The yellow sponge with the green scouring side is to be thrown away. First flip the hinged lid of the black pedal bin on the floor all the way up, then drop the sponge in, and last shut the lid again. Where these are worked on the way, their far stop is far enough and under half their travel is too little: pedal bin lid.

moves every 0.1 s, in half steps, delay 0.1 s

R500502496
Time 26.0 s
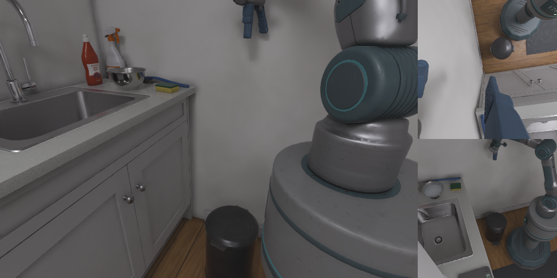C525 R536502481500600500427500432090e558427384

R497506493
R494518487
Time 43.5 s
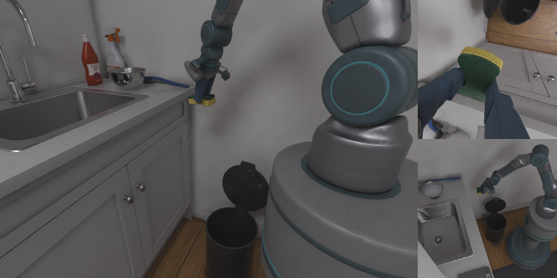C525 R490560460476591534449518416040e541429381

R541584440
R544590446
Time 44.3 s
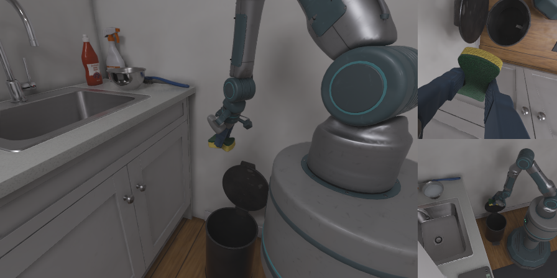C525 R509599441479592534449520416040e531446401

R523604472
R522606475
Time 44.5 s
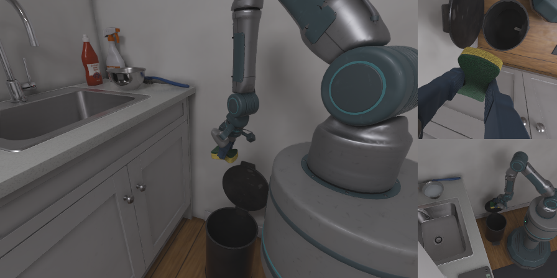C525 R512610437479592534449520416040e527456409

R519608478
R517608479499500498500
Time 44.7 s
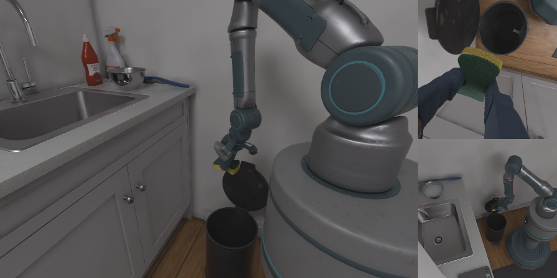C525 R515622435479592534449520416040e524468416

R516608482
R515608485
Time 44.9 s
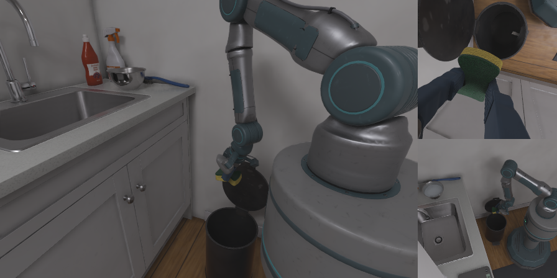C525 R516634433479592534449519416040e522481422

R513610485
R510610489502500499500
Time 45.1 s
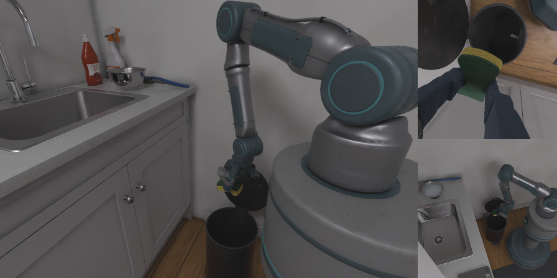C525 R518646432480592534449520416040e521494426

R509610490
R508608492
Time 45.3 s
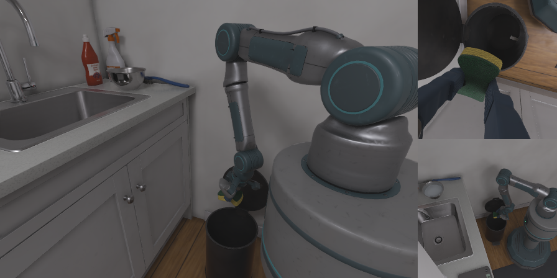C525 R519658431480592534449520416040e520507429

R508608494
R507608495499500498500
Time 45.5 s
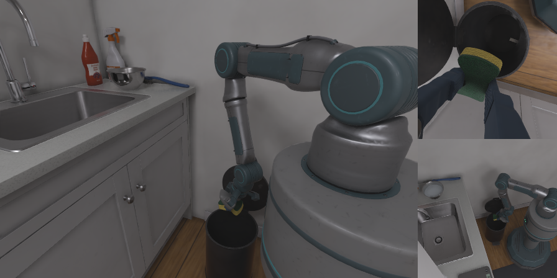C525 R520670430480592534449520416040e520519429

R505610498
R504606500
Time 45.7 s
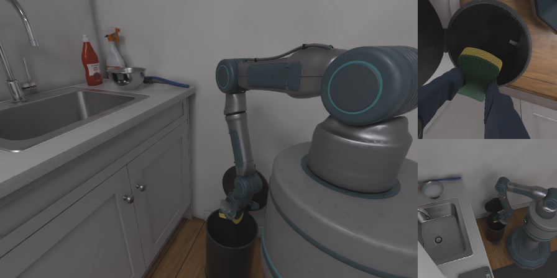C525 R521682430480592534450520416040e521531429

R506596499502502499500
R504580498
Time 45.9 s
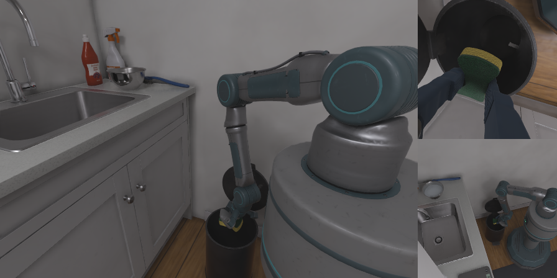C525 R521694430481592534450520416040e523542428

R502558499
R502538499500500500540
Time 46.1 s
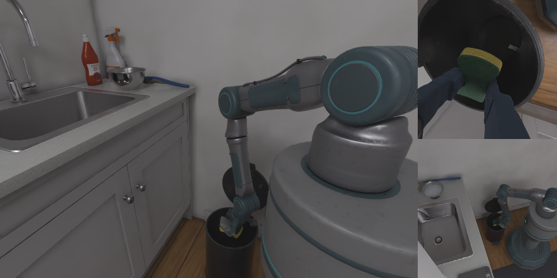C525 R522703430481592534449521416040e524551425

R502518499
hold
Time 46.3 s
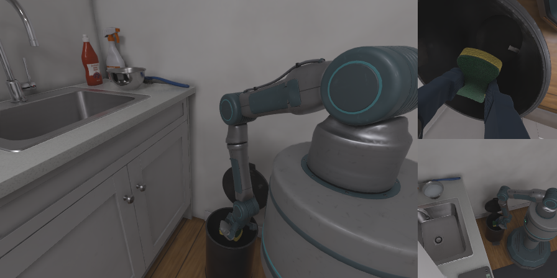C525 R522707431481592534449521416046e525555424

hold
hold
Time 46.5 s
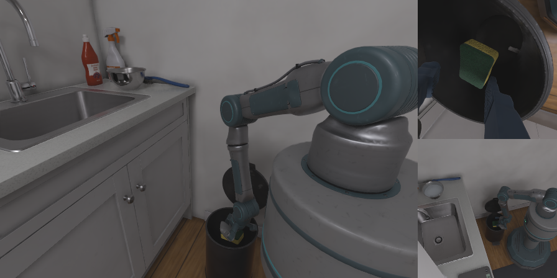C525 R522708431481592534449521416080e525555424

hold
hold
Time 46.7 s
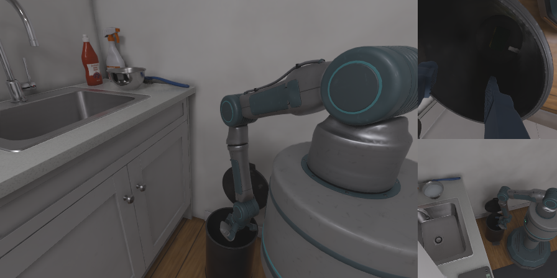C525 R522708431481592534449521416080e525555424

hold
R498502501
